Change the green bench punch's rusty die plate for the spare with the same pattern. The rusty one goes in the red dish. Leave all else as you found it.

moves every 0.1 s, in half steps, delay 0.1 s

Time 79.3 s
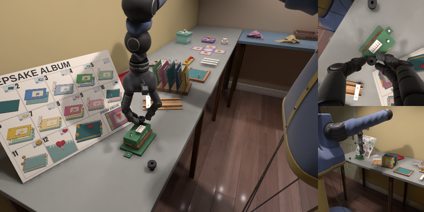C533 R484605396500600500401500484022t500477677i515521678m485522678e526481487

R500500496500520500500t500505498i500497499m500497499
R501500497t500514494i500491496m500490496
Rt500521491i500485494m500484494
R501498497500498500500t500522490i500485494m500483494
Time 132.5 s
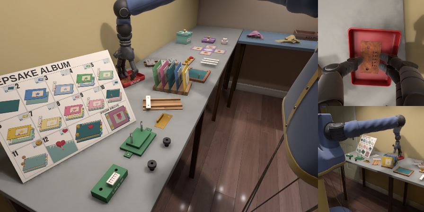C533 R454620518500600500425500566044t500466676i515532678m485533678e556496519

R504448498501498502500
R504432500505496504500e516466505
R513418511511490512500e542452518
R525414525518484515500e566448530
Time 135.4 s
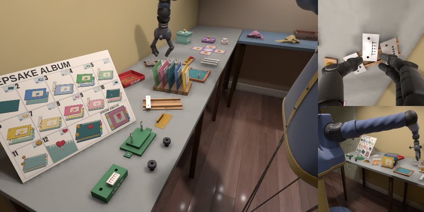C533 R502607581497598519403493521044t500466676i515532678m485533678e605488540

R502542499
R501534497
R501522497e486512499
R503514496
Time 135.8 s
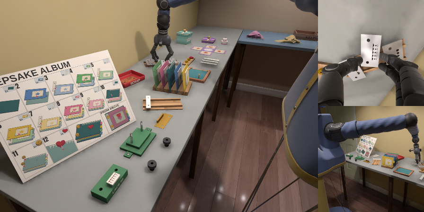C533 R502615582497598520403492521044t500466676i515532678m485533678e604493540

R501504497
hold
hold
Rt500504500i500497500m500497500
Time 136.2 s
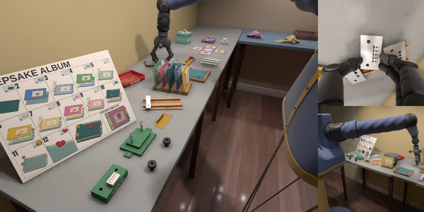C533 R502618581497598520403492521044t500466676i515532678m485533678e603493540

Rt500514497i500490498m500489498
Rt500524492i500481495m500481495
Rt500528488i500476492m500477492
Rt500528488
hold
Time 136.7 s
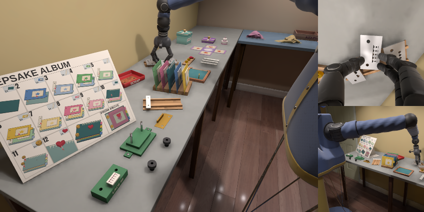C533 R502618581496598520403492521035t500471676i515528677m485528677e603493540

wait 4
R501492497
R501486497
R501480497
R501474497
R501472497
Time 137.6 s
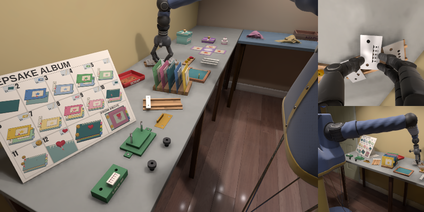C533 R502617582497598520403492521035t500471676i515528677m485528677e603493540

R501474497
R503482496
hold
hold
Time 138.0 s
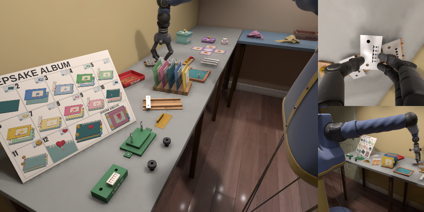C533 R502613581497598520403492521035t500471676i515528677m485528677e604491540

hold
R501482497500498500500
R501466497499492498500
R501438497499482498500
R501414497499474498500e511464496
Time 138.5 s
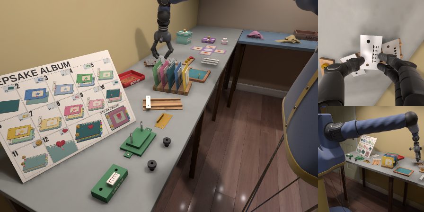C533 R502609581496598520402493517035t500471676i515528677m485528677e605490540

R502388495501466497500e517448493
R502374483500456496500
R501388452500450496500
R501412415500446496500
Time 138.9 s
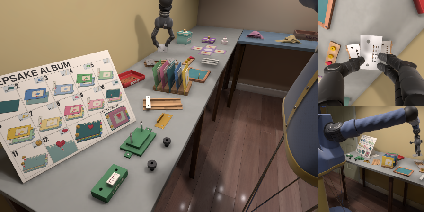C533 R502587579493598518401495490035t500471676i515528677m485528677e610480539

R502450387502450495500e523474496
R502478374500454496500e512484498
R499496366501456497500e509492500
R499498366501456497500e504496500
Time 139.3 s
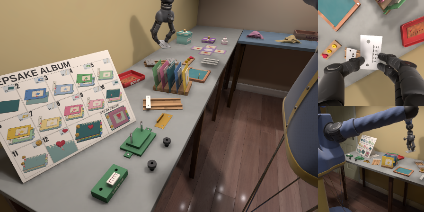C533 R502578556489598516410497456035t500471676i515528677m485528677e617474538

R501498365501456497500e496494497
R502498362501456497500e491492496
R502498362501458497500e486492496
R501496365501458497500e478490494
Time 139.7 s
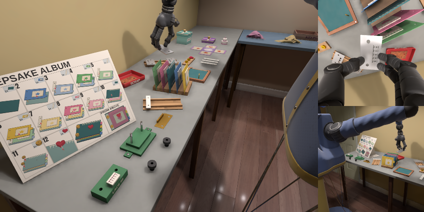C533 R502578529485598515428500430035t500471676i515528677m485528677e617471538

R499498366502458499500e473488492
R500498363502456499500e467486490
R501498365502456499500e461486487
R501498365502456499500e455484484
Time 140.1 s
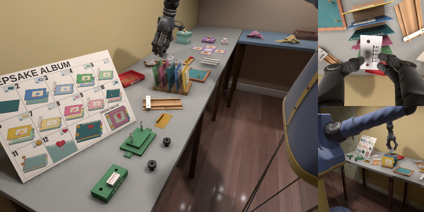C533 R501578505482598513449503414035t500471676i515528677m485528677e611467536

R499498364504458498500e444482481
R498496362504458500500e434480475
R492496365504456498500e425478468
R489496367504456495500e415476462
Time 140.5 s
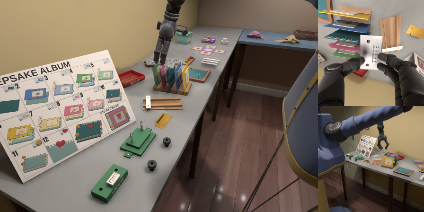C533 R501578474479597511482507402035t500471676i515528677m485528677e599462531

R482498366504456495500e402478451
R475500368504456495500e399476444
R467498370503456494500e396478436
R465496369505456493500e393482429
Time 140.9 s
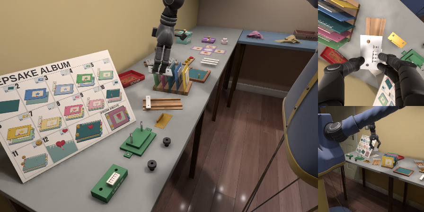C533 R496579447479597508514511402035t500471676i515528677m485528677e578455520

R459496372504456491500e393486422
R453496377503458489500e399490419
R448496380501458490500e405492413
R445496382500458488500e410494410
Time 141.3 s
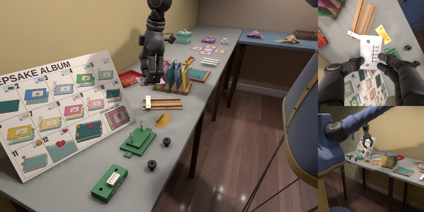C533 R487579421484599506544512411035t500471676i515528677m485528677e554451502

R440496382500456488500e411498405
R439504385500456488500e416508405
R446532397500452487500e417526411
R456560415500448487500e424544423
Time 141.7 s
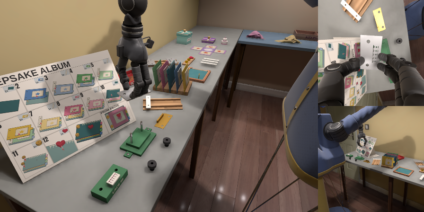C533 R474580397492600503571508430035t500471676i515528677m485528677e535449481

R473580446499452489500e439552447
R490582478498464492500e460554476
R500560496495478496500e477542496
R503538501496486497500e488530502
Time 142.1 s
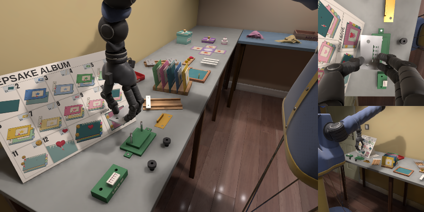C533 R469596388500600501589500455035t500471676i515528677m485528677e522458468

R502514499
R501504497
hold
hold
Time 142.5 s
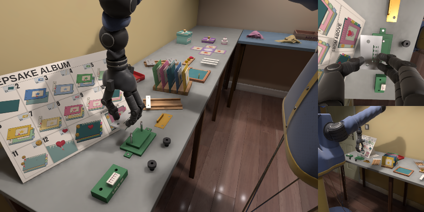C533 R469600388501600499591499459035t500471676i515528677m485528677e520462469

hold
hold
hold
R502496499
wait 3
R511498494
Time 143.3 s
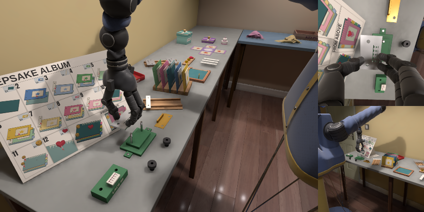C533 R469600388501600499591499459035t500471676i515528677m485528677e520462469

R522500490
R534500484
R543502479
R543506479502500499500
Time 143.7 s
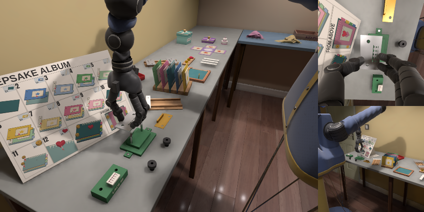C533 R474601386501600499591499459035t500471676i515528677m485528677e521462469

R536512483
R519514489
R508512493
R501508497499500498500
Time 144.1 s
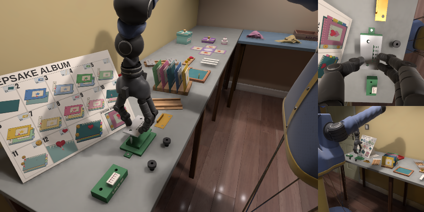C533 R480604384501600500591499459035t500471676i515528677m485528677e520464469

R501504497
R501502497
R501502497
hold
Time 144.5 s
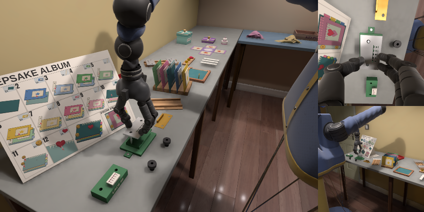C533 R480605383502600499591498459035t500471676i515528677m485528677e519466469

hold
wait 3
R503502496
R503508496e497506499
R503510496e496506497
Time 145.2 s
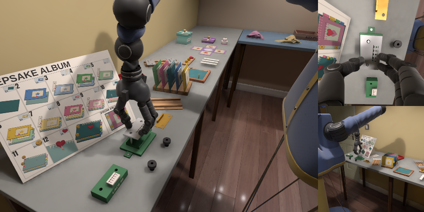C533 R480606383502600499591498459035t500471676i515528677m485528677e519466469

R502508499
R502506499
R501506497
R501502497
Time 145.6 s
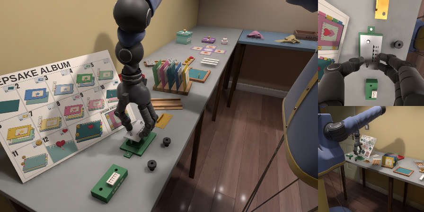C533 R481608383502600499591498459035t500471676i515528677m485528677e518467469

hold
hold
R501506497
R501514497
R501522497
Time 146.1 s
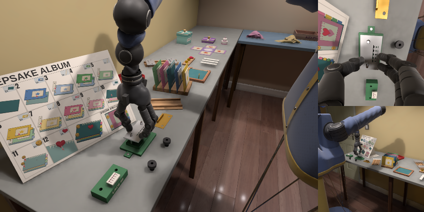C533 R480610383502600499591498459035t500471676i515528677m485528677e518468468

R501524497
R503518496
R501510497501500502500
R501502497
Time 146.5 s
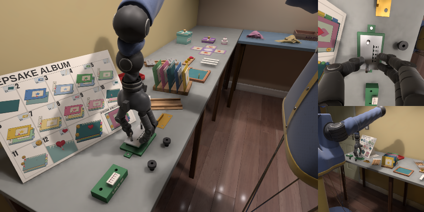C533 R481615383502600499591498459035t500471676i515528677m485528677e516472468

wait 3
R501498497t500525490i500480494m500480494
Rt500514495i500489497m500489497
Rt500501500i500499500m500499500
Rt500496501i500503500m500503500
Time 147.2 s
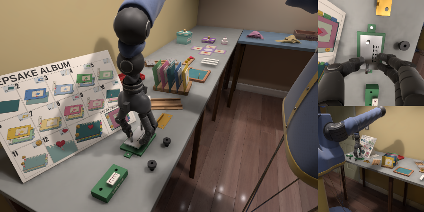C533 R480616383501600500591499459035t500471676i515528678m485528678e516473468

Rt500495501i500504500m500504500
hold
Rt500498500m500502500
hold
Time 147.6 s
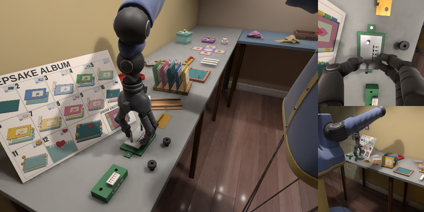C533 R480615383501600500591499459042t500467677i515532678m485532678e516473468

R502492499
R502478499
R503456501499500503500t500508500i500492500m500492500e516468509
R507430508500500509500t500512500i500489500m500489500
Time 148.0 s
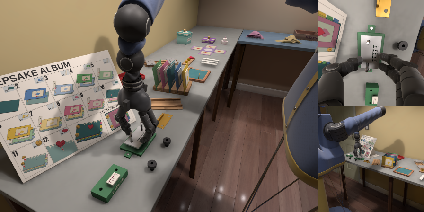C533 R481613384501600500591499459043t500467677i515532678m485532678e517472468

R519426531500500513500t500512500i500489500m500489500
R535444560500500516500t500503499i500498499m500498499
R547470586499500514500t500512495i500491497m500491497e574478594
R550486596t500502500i500499500m500499500e576488593
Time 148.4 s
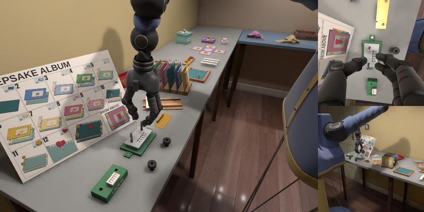C533 R485600392491600499591508459022t500478676i515522677m485522677e526461477

R550496596499500498500t500511497i500491498m500491498e573498588
R549498594500500491500t500518492i500486495m500486495e572502581
R545508590500500484500t500499501i500501501m500501501e561510569
R540526576499500478500t500503500i500497500m500497500e540526551
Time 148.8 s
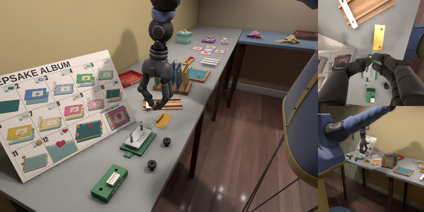C533 R496600413492600498591506459000t500494670i515510674m485510674e542459496

R526536552500500479500t500487506i500508504m500508504e513532527
R511534524501500486500e496526509
R502524504501500493500e489518497
Rt500496501i500502501m500502501e493512499
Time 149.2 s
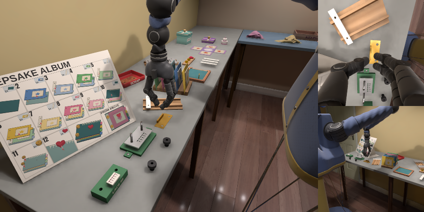C533 R500607423504600497591495459012t500483676i515517678m485517678e547464503

hold
hold
hold
hold
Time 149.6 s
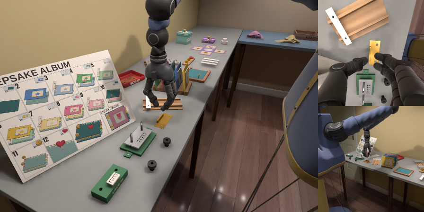C533 R501608423505600497591494459015t500480676i515518678m485518678e546465502

hold
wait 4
R501508497
R501520497
R501538497
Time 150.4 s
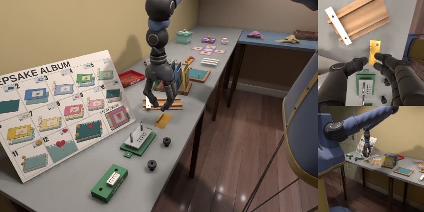C533 R501609422505600497591494459016t500480676i515518678m485518678e545465502

R501546497
R501546497
R502536499e487528498
R504524498e492518498
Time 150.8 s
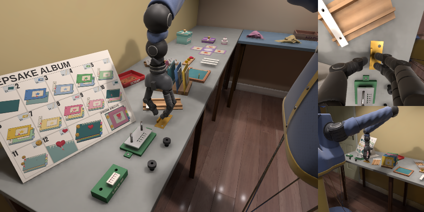C533 R500618422505600497591494459016t500480676i515518678m485518678e542472502

R501514497
R501506497500500500500
hold
hold
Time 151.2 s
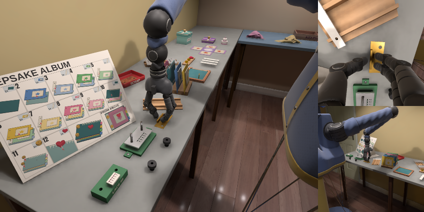C533 R501622422505600498591494459016t500480676i515518678m485518678e541475502

hold
R501498497t500505500i500495500m500495500
hold
Ri500494500m500495500
Rt500505500i500494500m500494500
Ri500494500m500495500
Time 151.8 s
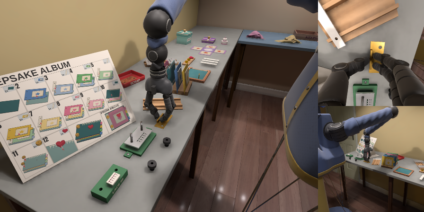C533 R501622422505600498591494459007t500485676i515514678m485514678e541475502

Rt500499500i500499500m500494500
Rt500510495i500492496m500492496
Rt500521489i500483492m500484492
Rt500530483i500477488m500479488
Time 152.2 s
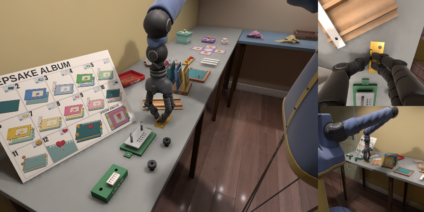C533 R501622422505600498591494459003t500485677i515511679m485510679e541475502

hold
R501492497
R501484497t500528485
R501470497
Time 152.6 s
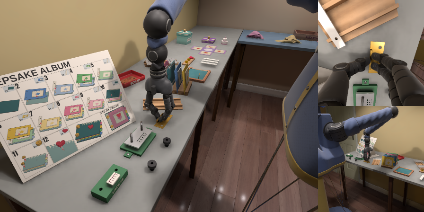C533 R501622422505600498591494459000t500488675i515510678m485509678e541475502

R501452497
R497432495
R492416490e522444495
R476418477e506444478
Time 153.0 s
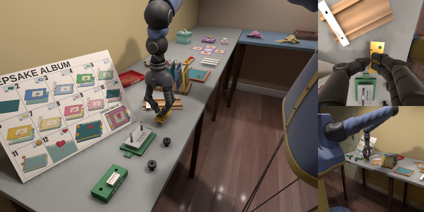C533 R500613422505600497591494459000t500488675i515510678m485510678e544469502

R454436457
R435462440
R426484431
R425496429e437506430
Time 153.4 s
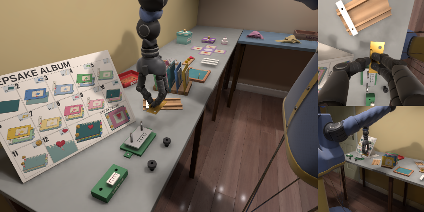C533 R492600415505600497591494459000t500488675i515510678m485510678e540460495

R424498428e438508429
R429498432e445510432
R437498439
R450500450
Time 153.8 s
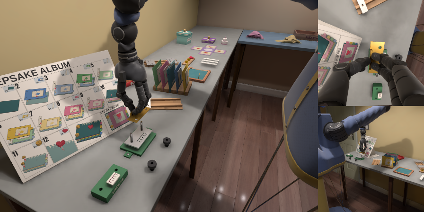C533 R476599401506600498591494459000t500488675i515510678m485510678e528461480

R466500466
R483500482
hold
hold
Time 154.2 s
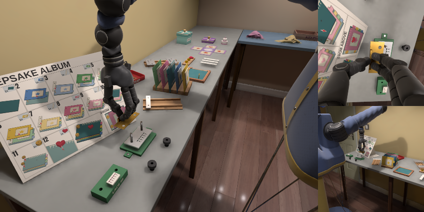C533 R468600394506600498591494459000t500488675i515510678m485510678e522463472

R503498496
hold
hold
hold
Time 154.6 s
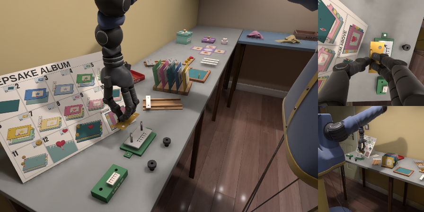C533 R468600393505600497591494459000t500488675i515510678m485510678e522463472

hold
hold
hold
R502498499
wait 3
R510498492
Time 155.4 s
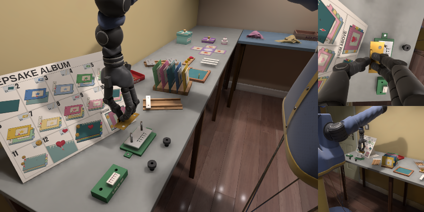C533 R468600394505600497591494459000t500488675i515510678m485510678e522464472

R521502488501498497500
R530508484
R532512483498498496500
R522514486
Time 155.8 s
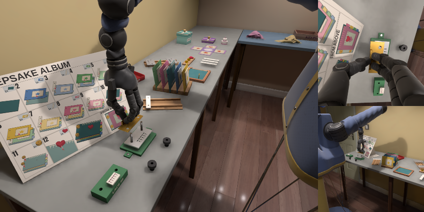C533 R472602391507600498591493460000t500488675i515510678m485510678e521464472

R510514492e495512498
R503512496e494506494
R501506497e496506497
R501504497
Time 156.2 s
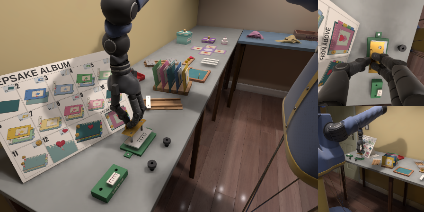C533 R474605390508600497591492460000t500488675i515510678m485510678e521466472

R502502499
R502502499
hold
hold
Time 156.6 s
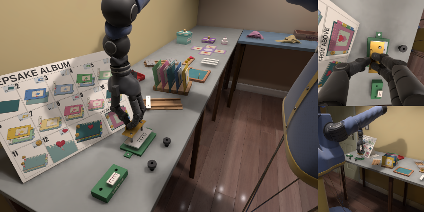C533 R474606390507600497591492460000t500488675i515510678m485510678e520467472

R501496497
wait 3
R501502497
R501508497
R501510497
